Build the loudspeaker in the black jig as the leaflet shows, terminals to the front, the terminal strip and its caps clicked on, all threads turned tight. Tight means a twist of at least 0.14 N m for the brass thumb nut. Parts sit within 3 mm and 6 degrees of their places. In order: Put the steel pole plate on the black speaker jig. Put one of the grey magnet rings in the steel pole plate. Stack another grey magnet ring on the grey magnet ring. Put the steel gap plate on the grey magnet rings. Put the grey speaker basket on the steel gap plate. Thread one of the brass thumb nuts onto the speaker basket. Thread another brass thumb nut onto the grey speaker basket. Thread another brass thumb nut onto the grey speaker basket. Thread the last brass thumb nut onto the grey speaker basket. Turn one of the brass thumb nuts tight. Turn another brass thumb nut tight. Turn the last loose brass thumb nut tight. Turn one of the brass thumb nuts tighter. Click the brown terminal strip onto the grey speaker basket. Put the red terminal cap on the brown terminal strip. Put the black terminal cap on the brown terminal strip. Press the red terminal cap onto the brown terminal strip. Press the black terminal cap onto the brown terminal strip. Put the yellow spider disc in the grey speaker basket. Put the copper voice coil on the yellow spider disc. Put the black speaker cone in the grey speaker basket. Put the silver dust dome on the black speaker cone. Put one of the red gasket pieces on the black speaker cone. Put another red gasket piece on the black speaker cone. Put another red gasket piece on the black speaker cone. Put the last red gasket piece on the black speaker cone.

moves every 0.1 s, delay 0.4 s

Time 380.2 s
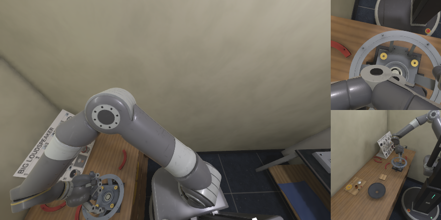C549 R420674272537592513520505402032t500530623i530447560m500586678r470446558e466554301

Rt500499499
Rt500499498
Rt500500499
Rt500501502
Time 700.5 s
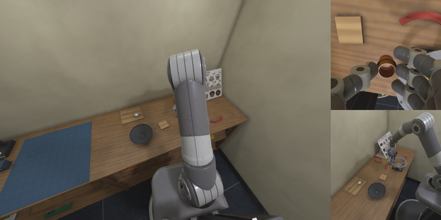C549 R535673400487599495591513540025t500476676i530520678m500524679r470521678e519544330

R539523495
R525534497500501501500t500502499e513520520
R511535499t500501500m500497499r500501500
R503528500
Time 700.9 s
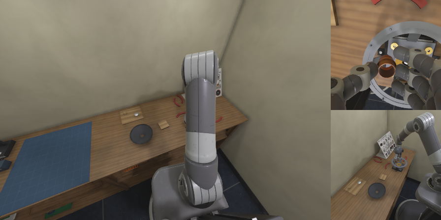C549 R562676396485599493590516540024t500477676i530519678m500524678r470521678e531547336

R500515500t500501500i500501500
hold
R499500500
hold
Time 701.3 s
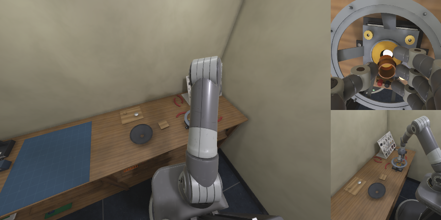C549 R569689395484598493590518539024t500477676i530519678m500524678r470521678e535555343

hold
hold
hold
hold
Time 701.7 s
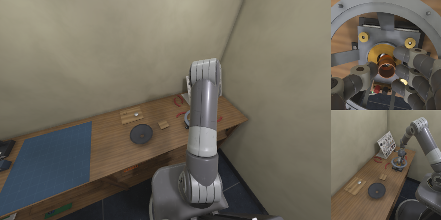C549 R569691396484599493591517539024t500476676i530520678m500524678r470521678e535556344

R500499500
hold
R499499500
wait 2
R498500499500499499500
R495501498499499498500
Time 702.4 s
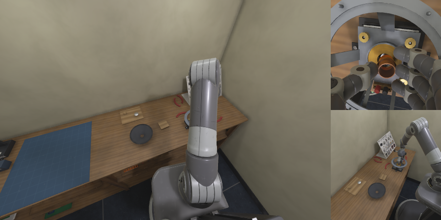C549 R569691396484599494591517539024t500476676i530520678m500524678r470521678e535555344

R496502498499500498500
hold
R500502500
R500502500
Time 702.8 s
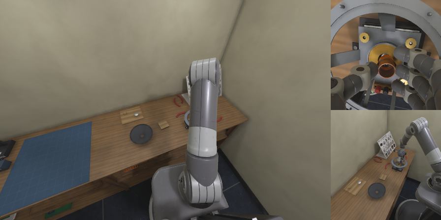C549 R567691395486599493590516539024t500476676i530520678m500524678r470521678e533555343

R500501500
R501500501
R502500501
hold
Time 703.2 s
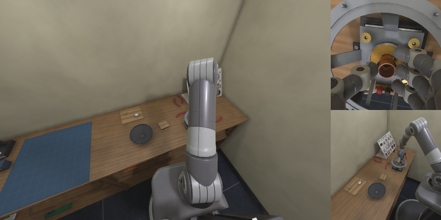C549 R567692395486599493591515539024t500476676i530520678m500524678r470521678e533555344

R500500500501500498500
R498500499502500496500
R497500498502500495500
R498500499502500494500
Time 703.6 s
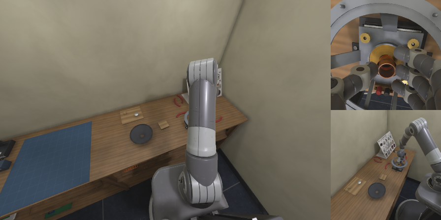C549 R568692395486599493591515539024t500476676i530520678m500524678r470521678e533556344

R498500499503500494500
R497501499503500494500
R497501498502500495500
R497501499502500495500
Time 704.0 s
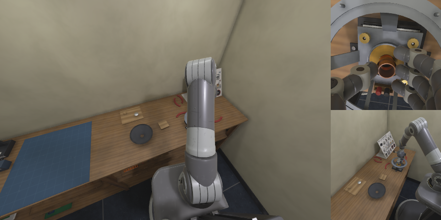C549 R567692395492600495591509539024t500476676i530520678m500524678r470521678e529554342

R499502499
R499502500
hold
hold
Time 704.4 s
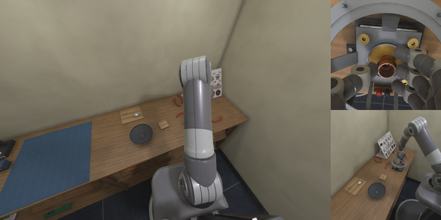C549 R566693395500600499592500540024t500476676i530520678m500524678r470521678e524552341

hold
R500502500
R501504500
R501504500
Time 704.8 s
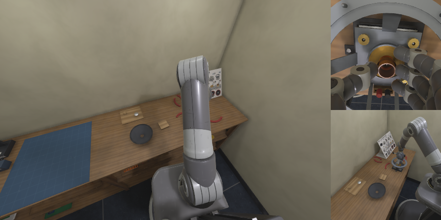C549 R566694394502600500592498540024t500476676i530520678m500524678r470521678e523553341

R500503500
R500503500
R500503500
hold
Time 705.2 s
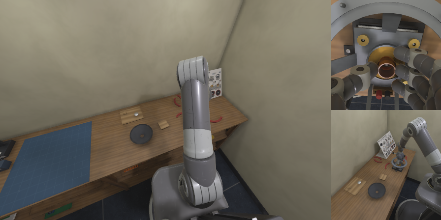C549 R566695394502600499592498540024t500476676i530520678m500524678r470521678e524553341

hold
hold
hold
hold
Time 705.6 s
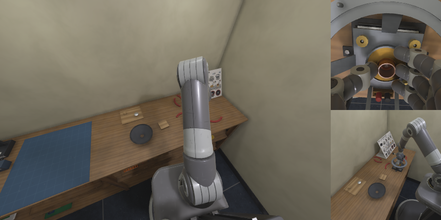C549 R566696395502600500592498540024t500476676i530520678m500524678r470521678e524554342

R500502500
R500503500
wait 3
Rt500501500m500499500
Rt500499500i500501500m500501500r500501500
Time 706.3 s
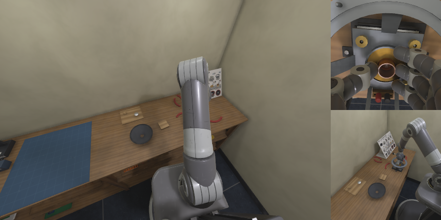C549 R566696395502600500592498539024t500476676i530519677m500524678r470521678e524554342

Rt500497500i500503500m500503500r500503500
Rt500496500i500504500m500504500r500504500
Rt500494500i500507500m500504500r500505500
Rt500493500i500508501m500502500r500505500
Rt500493500i500508501
Rt500494500i500507501
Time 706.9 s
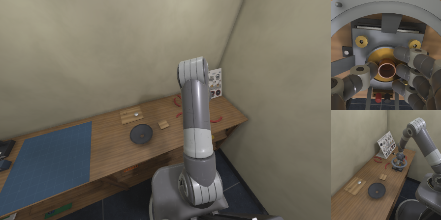C549 R566696395502600500592498540029t500475676i530521677m500527678r470524678e524554342

Ri500506501
Rt500494501i500502501
Ri500501501
Ri500500501
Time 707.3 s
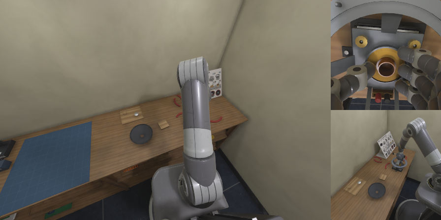C549 R566696395502600500592498540034t500471675i530527677m500529679r470528678e524554342

Rt500494502
R499500499t500494502
R499494499500500501500
R499488499t500494502
R499486500t500499501i500499500
R500488500t500503499
R500493500t500504499
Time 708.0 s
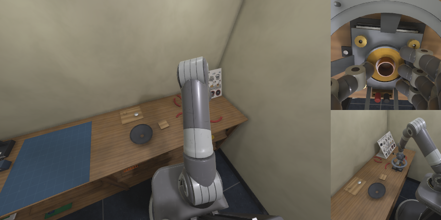C549 R566696394502600500592498540036t500469675i530529679m500529679r470529678e524553341

R500498500
hold
hold
R500498500
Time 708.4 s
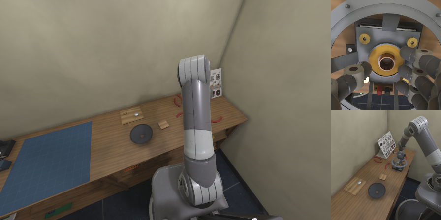C549 R566691394502600500592498540039t500467676i530529679m500529679r470529678e524551339

R500489500
R500480500
R500477500
R500480500
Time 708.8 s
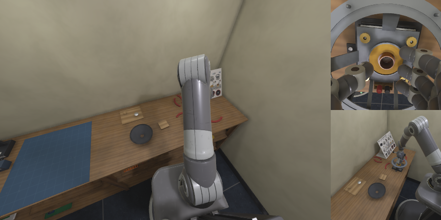C549 R566690394502600500592499540037t500469676i530529679m500529679r470529678e524551339

R500489500
hold
R500500500
hold
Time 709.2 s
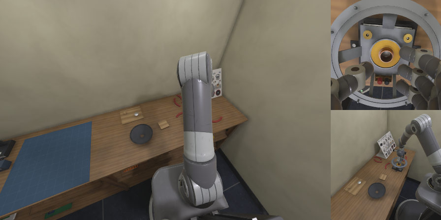C549 R566681395502600500592499540037t500469676i530529679m500529679r470529678e523546334

Ri500501500r500501501
Rt500487503i500514502m500513502r500514503
Rt500455502i500536502m500536502r500536502
Rt500430490i500564493m500565493r500565493
Rt500432481i500565486m500565486r500562487
Rt500451479i500551481m500551481r500552480
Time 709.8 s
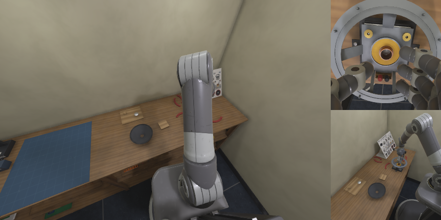C549 R566681394502600500592499540038t500468676i530529679m500529679r470530678e523546334

Rt500473484i500529484m500529484r500529484
Rt500487491
Rm500505496
Rr500502499
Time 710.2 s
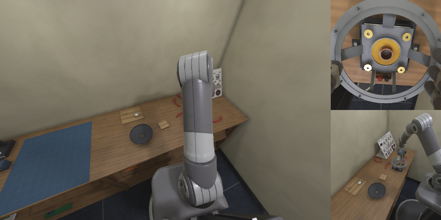C549 R566681394502600500592499540152t500394666i530605669m500605669r470604669e523546334

Rt500503503i500498501m500498501r500498501
R491500498t500505505i500494503m500494503r500494503
R479501495t500506505i500494503
R466502492500501500500i500495503m500495503r500495503
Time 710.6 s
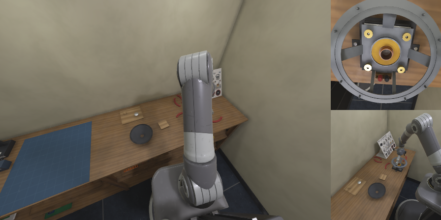C549 R566681394502600500592499540152t500382658i530617661m500618660r470617661e523546334

R456502489t500504503i500499501m500499501r500499501
R451503488500501500500t500501501i500499501r500499501
R451503488500501500500t500503502i500498501m500499500r500498501
R451503487t500499500i500499501m500497501r500498501
